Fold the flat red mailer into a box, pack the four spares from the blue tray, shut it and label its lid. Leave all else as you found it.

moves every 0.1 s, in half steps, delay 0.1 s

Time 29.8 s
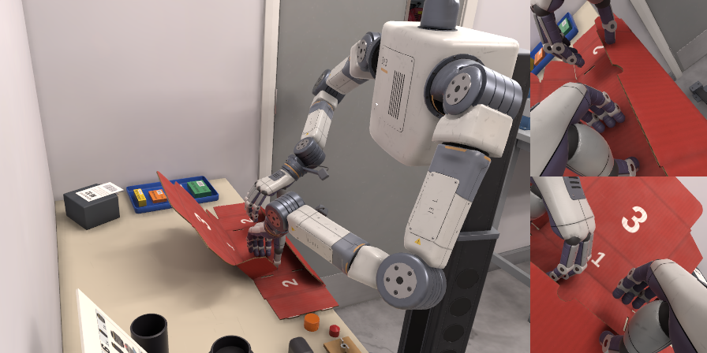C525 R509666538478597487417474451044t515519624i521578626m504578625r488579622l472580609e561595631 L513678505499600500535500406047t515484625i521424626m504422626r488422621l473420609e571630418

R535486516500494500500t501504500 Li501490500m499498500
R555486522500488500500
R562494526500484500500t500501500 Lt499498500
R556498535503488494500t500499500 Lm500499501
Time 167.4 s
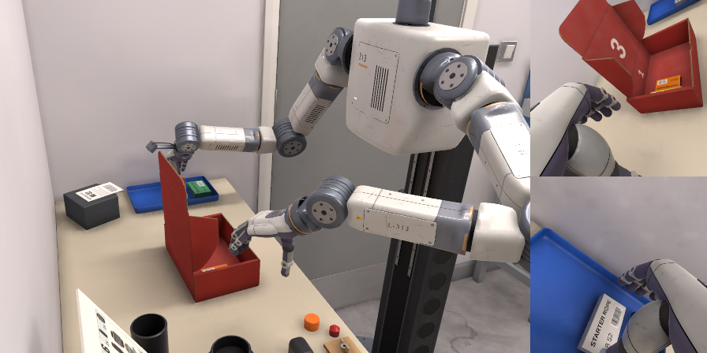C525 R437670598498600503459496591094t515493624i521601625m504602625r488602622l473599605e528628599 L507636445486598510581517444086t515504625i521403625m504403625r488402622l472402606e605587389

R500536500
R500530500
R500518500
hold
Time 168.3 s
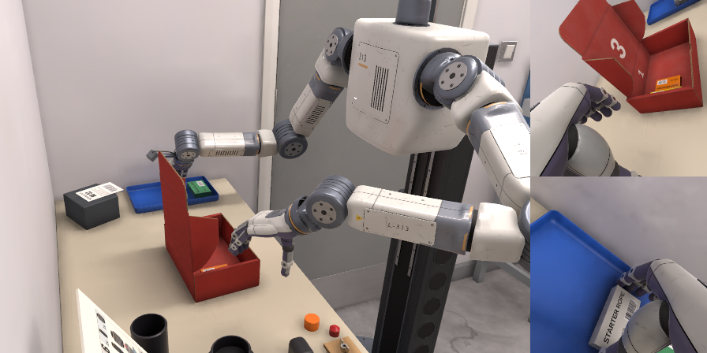C525 R437677598500600500458500591077t515501625i521593626m504593625r488594622l474587610e528629598 L507636445486598510581517444086t515504625i521403625m504403625r488402622l472402606e605587389

Rt500498500i500501500m500501500r500496500l499504499
Rt500503501i500500501m500502500r499500500l499507498
Rt500510502i500498501m500501500
R500494500t500511501i500496501m500498500r500499500
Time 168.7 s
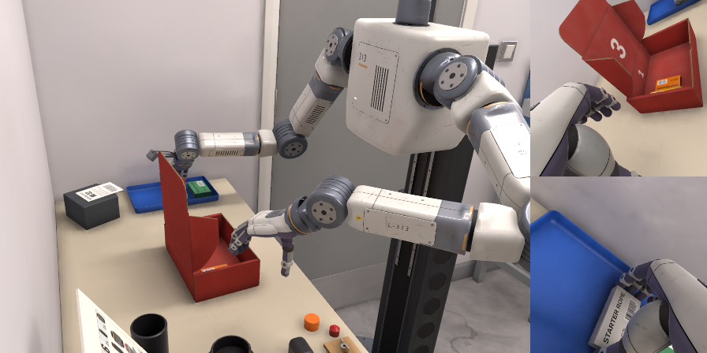C525 R437677598500600500458500591078t515500625i521593626m504594625r487592622l473590609e528629598 L507636445486598510581517444086t515504625i521403625m504403625r488402622l472402606e605587389

R500486500t500508500i500495500
R500474500501500501500r501497500
R501464499506500503500i500495500m500497500
R501454499510500504500t500509500i500494500l500499500e497494511
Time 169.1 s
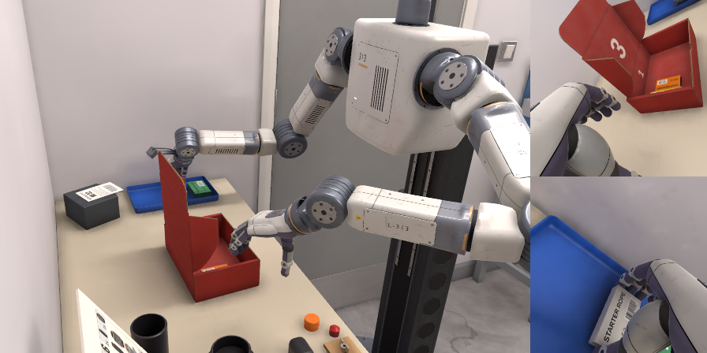C525 R437674598499600501459499591076t515502625i521593626m504593625r487592622l473591608e528628598 L507636445486598510581517444086t515504625i521403625m504403625r488402622l472402606e605587389

R501450499513500504500t500510500m500497499
R500460500510500504500l500498500
R500480497t500511501m500497500
Rr500497500
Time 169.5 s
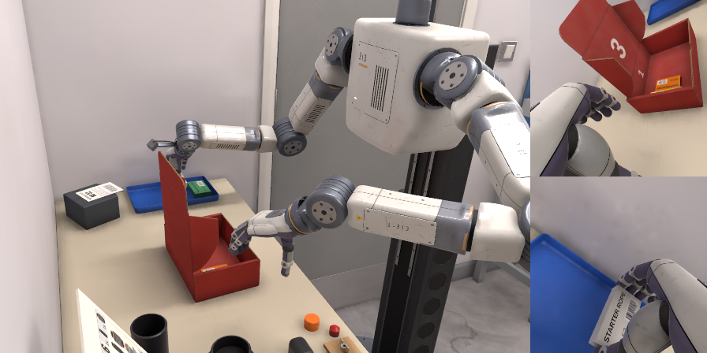C525 R437665598496600508459492591075t516502625i521592625m504592625r488592622l473589609e528627600 L507636444486598510581517444086t515504625i521403625m504403625r488402622l472402606e605587389

R500500500
hold
hold
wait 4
R512470483513494507500
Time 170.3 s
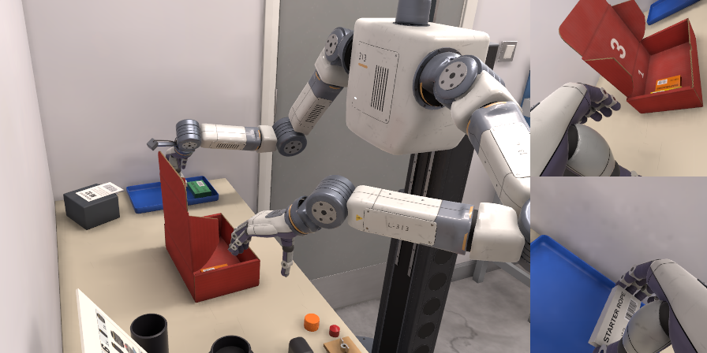C525 R437665598496600508459491591075t516502625i521592625m504592625r487591621l473589609e528627600 L507636445486598510581517444086t515504625i521403625m504403625r488402622l472402606e605587389

R525444462524484513500
R544444427521466513500
R559464403513450510500e550508529
R570482388506442506500e556506532
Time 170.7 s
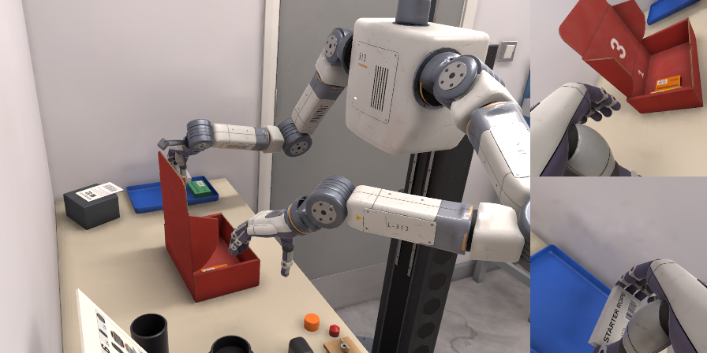C525 R442657590487598518447478582075t516502625i521592625m504592625r487591621l473589609e532628602 L507636444486598510581517444086t515504625i521403625m504403625r488402622l472402606e605587389

R572486385504440504500t499511500e550502529
R571486384504440504500e542502523
R571486384504440504500e534500520
R571486384504440504500e527498516
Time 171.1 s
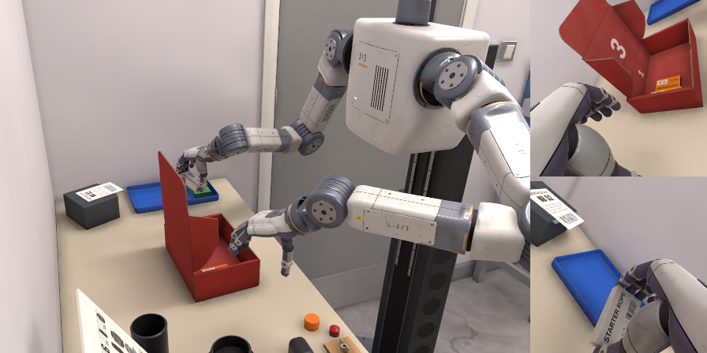C525 R456654568477596515421473554075t515502625i521592625m504592625r487591621l473589609e541629607 L507636445486598510581517444086t515504625i521403625m504403625r488402622l472402606e605587389

R570486382503442503500e518498510
R568490384501444501500e510500502
R567494385500446500500e503504494
R565496384500448497500e497508483
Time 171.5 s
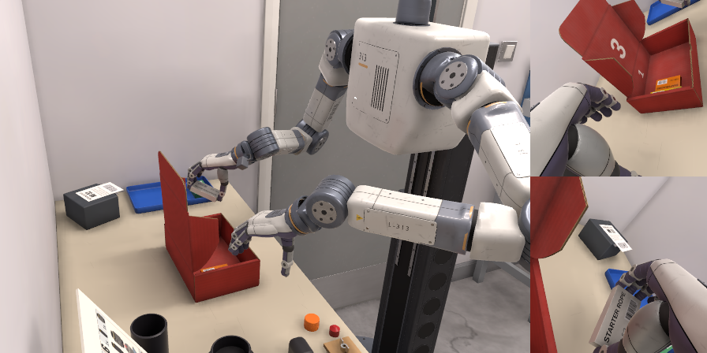C525 R469651545471595507407470520075t515502625i521592625m504592625r487591621l473589609e545629609 L507636445486598510581517444086t515504625i521403625m504403625r488402622l472402606e605587389

R561498382499450496500e492512472
R556500379499452493500e485512462
R546502378499450490500e472512454
R512506383502450484500e444506445
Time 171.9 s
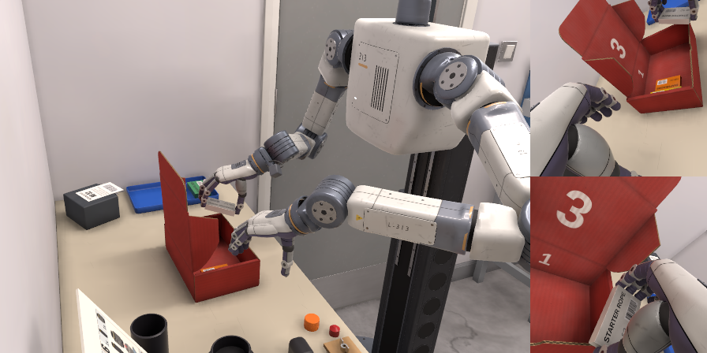C525 R481651522473596498404473489075t515502625i521592625m504592625r487591621l473589609e544631604 L507636445486598510581517444086t515504625i521403625m504403625r488402622l472402606e605587389

R476514389505452479500e422498439
R453534414507462476500
R454556441507474476500
R468574470507486479500
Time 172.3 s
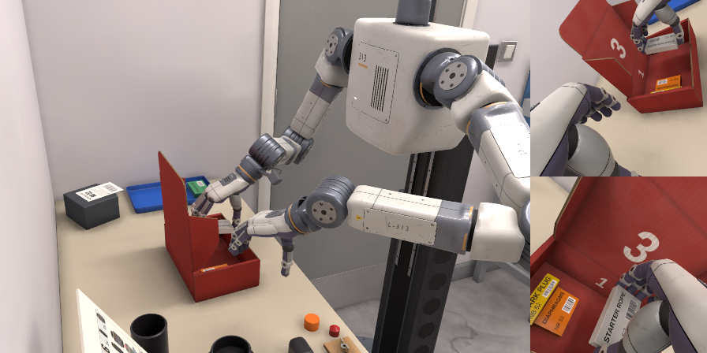C525 R478655502488599496409487460075t515502625i521592625m504592625r487591621l473589609e532631593 L507636444486598510581517444086t515504625i521403625m504403625r488402622l472402606e605587389

R482580487506494483500
R492578497504500487500
R494570500503502492500
R494554500
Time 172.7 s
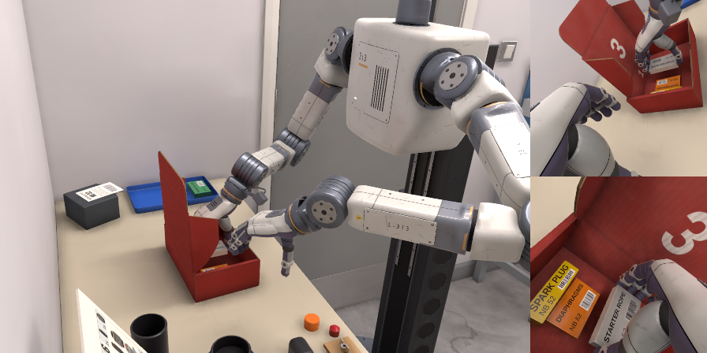C525 R475672499499600500410499457075t515502625i521592625m504592625r487591621l473589609e529632587 L507636445486598510581517444086t515504625i521403625m504403625r488402622l472402606e605587389

R497540500500500497500
R500522500
R501508501
hold
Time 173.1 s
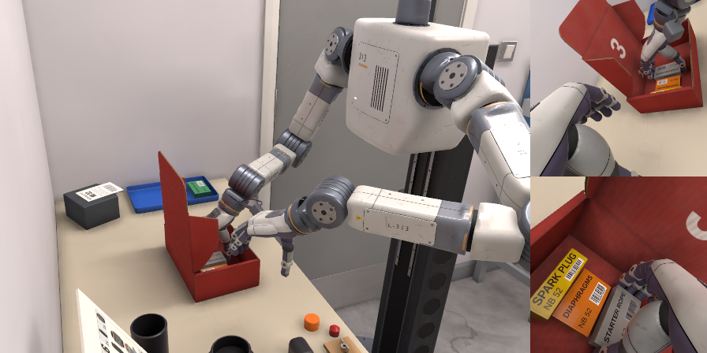C525 R475677499500600500410500456075t515502625i521592625m504592625r487591621l473589609e530632587 L507636445486598510581517444086t515504625i521403625m504403625r488402622l472402606e605587389

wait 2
Rt500505500i500497500m500498500r500499500
Rt499500500i500499500m500499500r500499500
Rt500498500i500502500m500502500r500502500l500501500
Rt500497500i500505500m500505500r500505500l500502500
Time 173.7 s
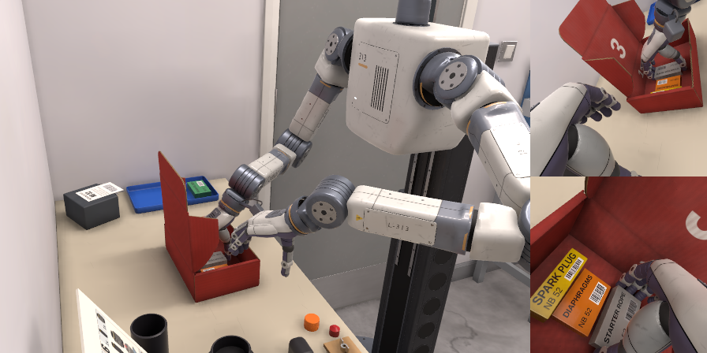C525 R475677499500600500410500457077t515500624i521592625m504592625r487591621l473589609e530632587 L507636445486598510581517444086t515504625i521403625m504403625r488402622l472402606e605587389

Rt500494500i500505500m500508500r500509500l500508497
Rt500495500i500505500l500509496
Rl499508497
hold
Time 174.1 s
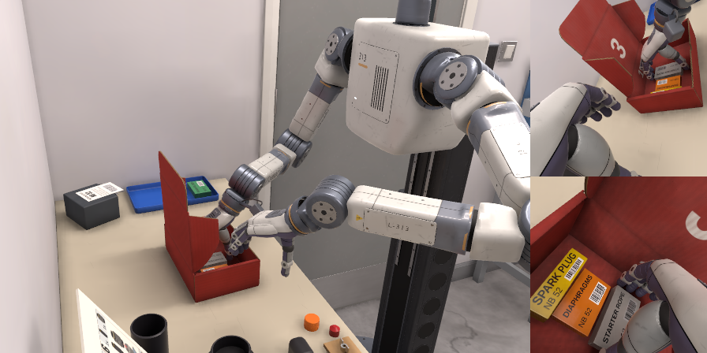C525 R475677499500600500410500457091t515494624i521599625m504600625r487600622l473598605e530632587 L507636445486598510581517444086t515504625i521403625m504403625r488402622l472402606e605587389

R500484500
R500456500500500503500
R503422503497500508500e486492511
R507398504494500514500
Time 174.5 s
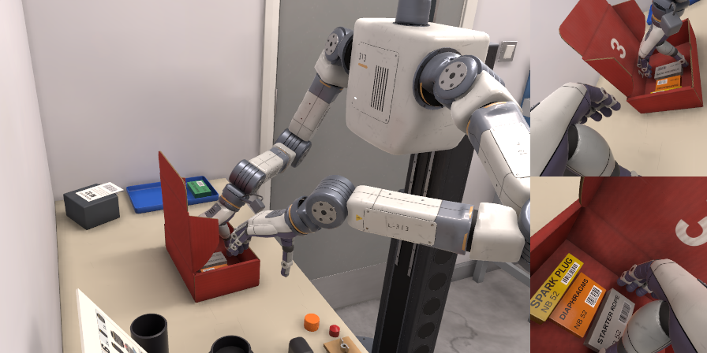C525 R475670500498600499410498457091t515494624i521600625m504600625r487601621l472600604e529631588 L507636444486598510581517444086t515504625i521403625m504403625r488402622l472402606e605587389

R522396520491508520500
R545414546491520525500
R551444579490534527500
R538468605493546524500
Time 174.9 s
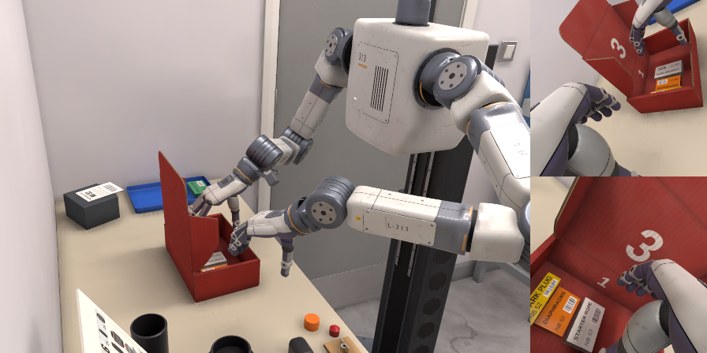C525 R480654505485599495408484464091t515494624i521600625m504600625r487601621l472600604e531631592 L507636444486598510581517445086t515504625i521403625m504403625r488402622l472402606e605587389

R504486619495550518500e564494563
R470498621498550513500e537488553
R447502621501550507500e518486544
R442504618501548504500e512488533
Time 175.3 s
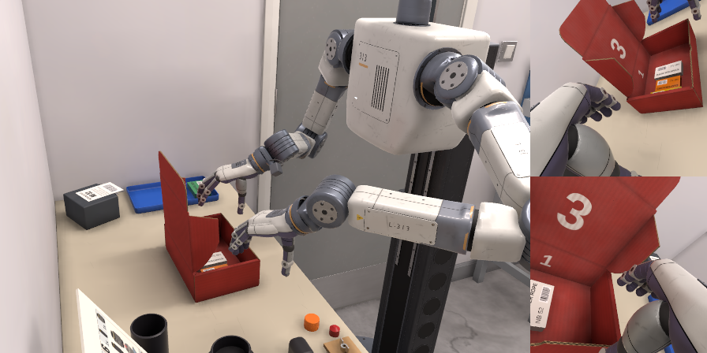C525 R479650527472596498404472496091t515494624i521599625m504600625r487601621l472600604e544631605 L507636445485598510581518445086t515504625i521403625m504403625r488402622l472402606e605587389

R444504621501550501500e511488528
R450508621500552500500e511490523
R456510624499554499500e510494516
R460510625499556499500e508496511
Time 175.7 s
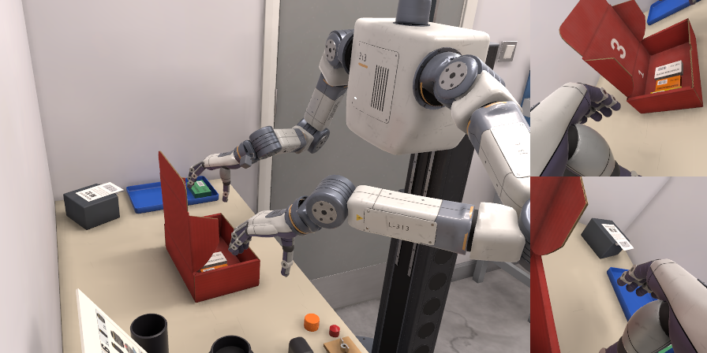C525 R467652554473596508410472532091t515494624i521599625m504600625r487601621l472600604e547628611 L507636445486598510581518444086t515504625i521403625m504403625r488402622l472402606e606587389

R464512627499558496500e504498507
R466512625497558494500e500498503
R466512628497560494500e496500499
R467512627497558494500e489500497
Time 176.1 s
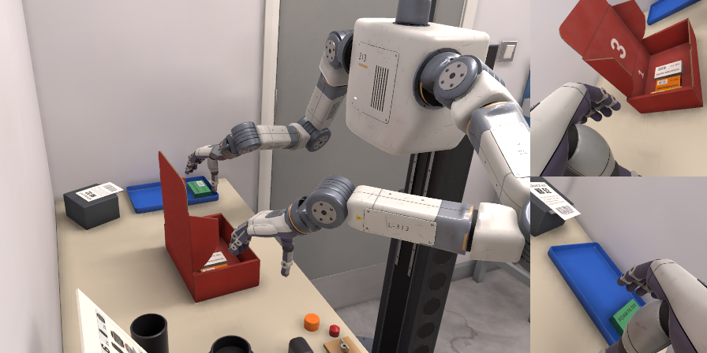C525 R461654576479597515425475561091t515494624i521599625m504600625r487601621l472600604e547628613 L507636444486598510581517444086t515504625i521403625m504403625r488402622l472402606e605587389

R467514627496558496500e480500494
R466520625494556494500e475500491
R473534604489548491500e476500490
R483554566482530487500
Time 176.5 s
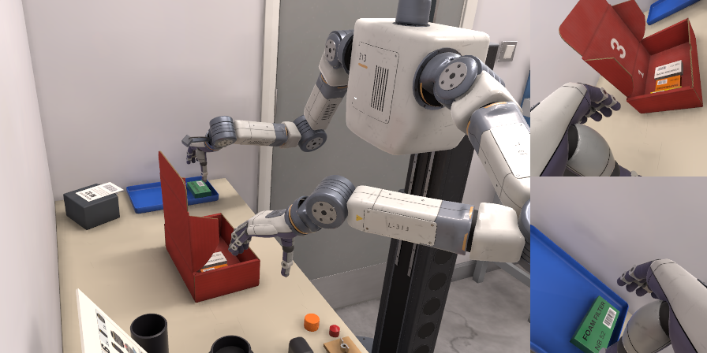C525 R454658602491598516455482587091t515494624i521599625m504600625r487601621l472600604e543628611 L507636445486598510581517444086t515504625i521403625m504403625r488402622l472402606e605587389

R492556530482512490500
R497534508489502494500
hold
R500500500500500500500
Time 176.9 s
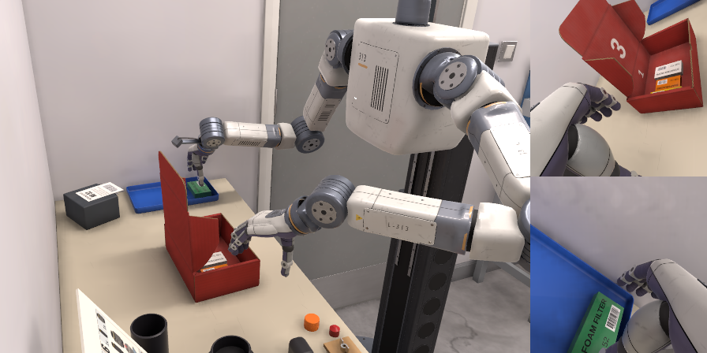C525 R454665606497600508459492591091t515494624i521599625m504600625r487601621l472600604e543628610 L507636445486598510581517444086t515504625i521403625m504403625r488402622l472402606e605587389

R499498499
R499502499t500495499i500504499m500506500r500506500l500504498
R500520500494500497500t500490497i500510497m500510498r500510498l501506497
R500538503490500496500i500509497
R500546503487500496500t500495498l500504498
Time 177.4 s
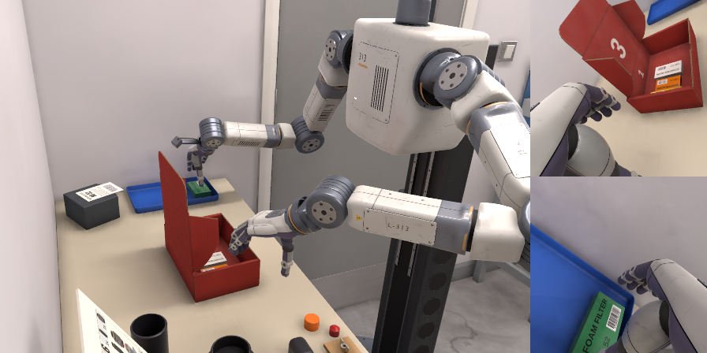C525 R453667606498600506459494591096t515487623i521607623m504608624r487608620l473604602e543629609 L507636444486598510581517444086t515504625i521403625m504403625r488402622l472402606e605587389

R499544501490500496500
R500536500494500497500l499503498
R500530500
R500516500
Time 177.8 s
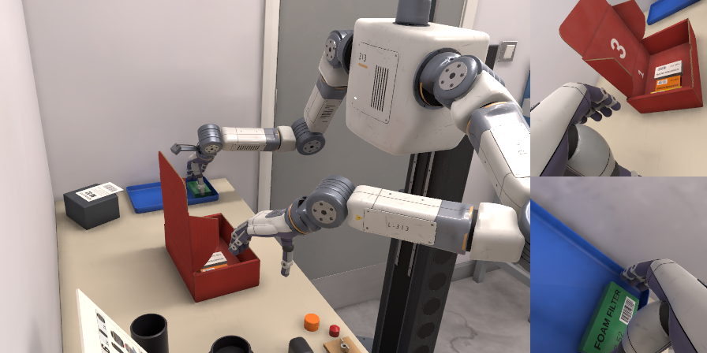C525 R453675606500600500459500591096t515484621i521609622m504610623r487610620l472608600e543629608 L507636445486598510581517444086t515504625i521403625m504403625r488402622l472402606e605587389

hold
R500500500
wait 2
Rt500513503i500489503m500488502r500489502l500489506
Ri500488503
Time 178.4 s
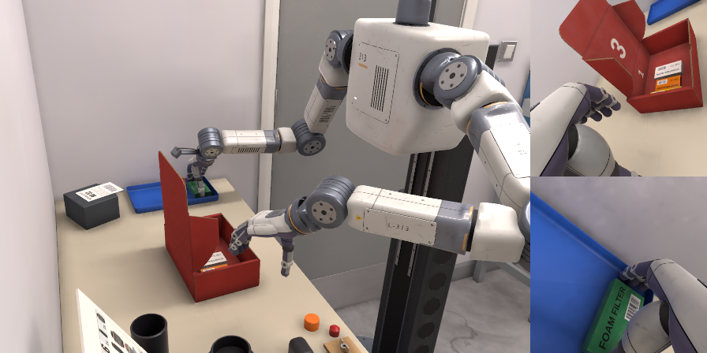C525 R453677606500600500459500591096t515484621i521609622m504610623r487610620l472608600e544630608 L507636445486598510581517444086t515504625i521403625m504403625r488402622l472402606e605587389

Ri500492502m500491501r500491501
Rt500494499m500499501r500494500l500498501
Rt500496499i500495501m500499500r500498500l500497502
Rt500503500i500494501m500498500
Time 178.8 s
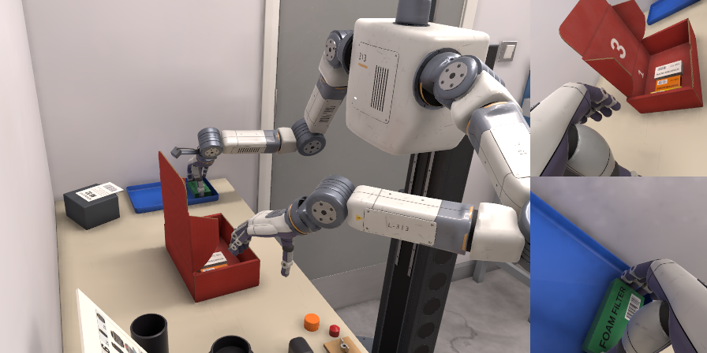C525 R454677606500600500459500591094t515491623i521600625m504600625r487599621l472598605e544630608 L507636445486598510581517444086t515504625i521403625m504403625r488402622l472402606e605587389

Rt500509501i499493501m500497500r500497501
Rt500508502
R500496500t500512504i500486501m500491500l500493502
R500486500r500498500
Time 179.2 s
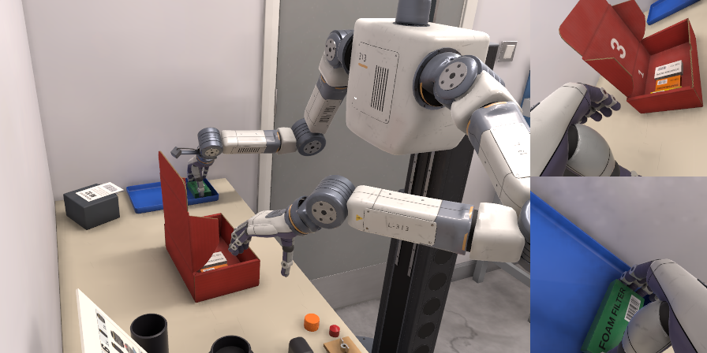C525 R454677606500600500459500591091t515491623i521597625m504598625r487597622l472595607e544630608 L507636445486598510581517444086t515504625i521403625m504403625r488402622l472402606e605587389

R500474500501500501500t500515504i500488500m500494500r500499500
R500462500506500503500t500516504i500490500r500499500
R500454500510500504500e496492513
R501452499513500504500
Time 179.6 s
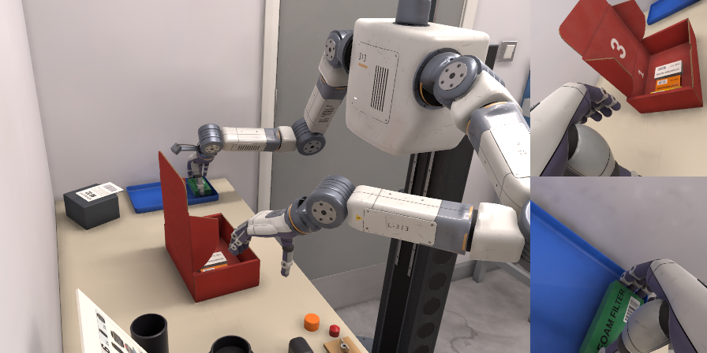C525 R453673606499600501459498591091t515488623i521594625m504595625r487596622l472588609e544629608 L507636445486598510581517444086t515504625i521403625m504403625r488402622l472402606e605587389

R500460497510500504500
hold
R500494500
hold
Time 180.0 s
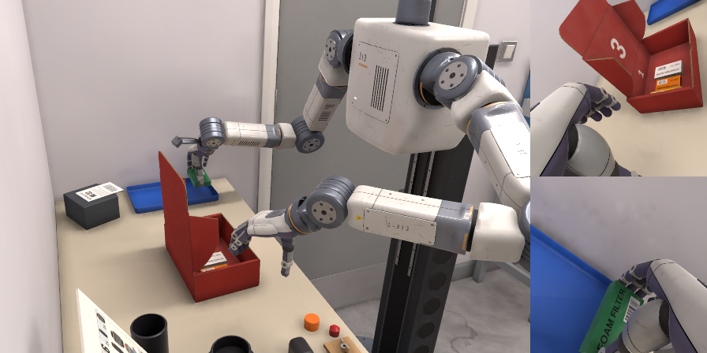C525 R453665606496600508460491591091t515489623i521595625m504595625r487596622l472588609e543628610 L507636445486598510581517444086t515504625i521403625m504403625r488402622l472402606e605587389

hold
R505470479513492507500
R512442452524480513500
R523442414522462514500
R531464386514450509500e521498513
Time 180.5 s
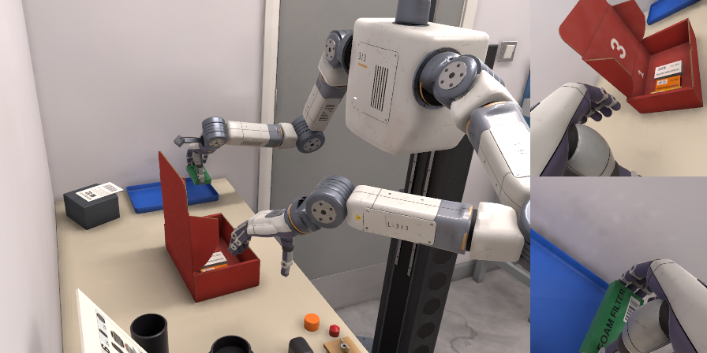C525 R454658600490598517453481586091t515489623i521595625m504595625r487596622l472588609e544628611 L507636445486598510581517444086t515504625i521403625m504403625r488402622l472402606e605587389

R536482368506440506500e520500512
R536486365504438504500e514500509
R537488363504438504500e510502502
R536484365503438506500e501500499
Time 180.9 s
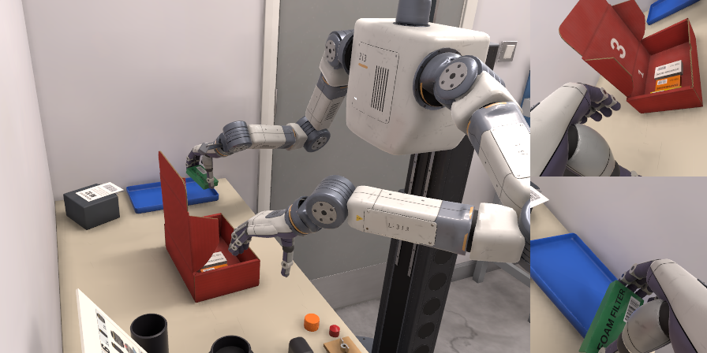C525 R460654579480597516428474565091t515489623i521595625m504595625r487596622l472588609e547628612 L507636445486598510581517444086t515504625i521403625m504403625r488402622l472402606e605587389

R537486363501438504500e496502496
R540488366503438503500e492502491
R546490369501440501500t500514504i499490501e489504486
R553492371501440499500e488506484
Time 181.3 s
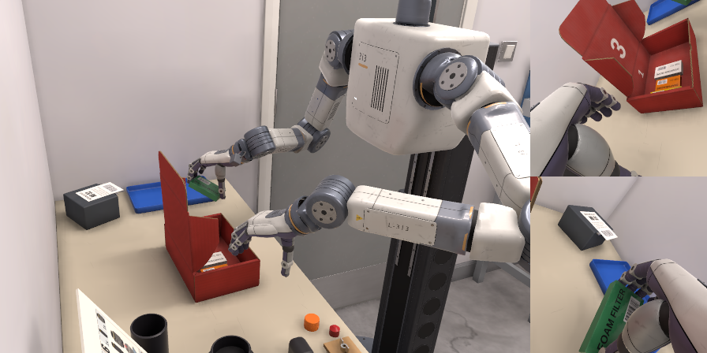C525 R467652553472596509409471530091t515489623i521595625m504595625r487596622l472588609e546629611 L507636444486598510581517444086t515504625i521403625m504403625r488402622l472402606e605587389

R557496372499440496500e485508481
R554500375499440493500e478506477
R521506387500440486500e451498475
R483514402503440477500
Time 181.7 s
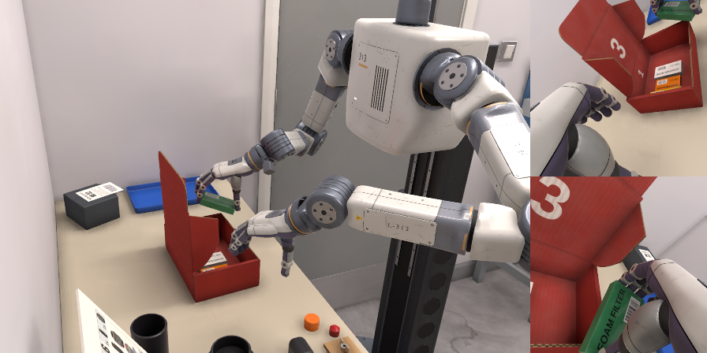C525 R478651528472596499404472493091t515489623i521595625m503595625r487596622l472588609e543630607 L507636445486598510581517444086t515504625i521403625m504403625r488402622l472402606e605587389

R447532431505450473500
R434552458507462473500
R448570481507480476500
R470580492506492480500
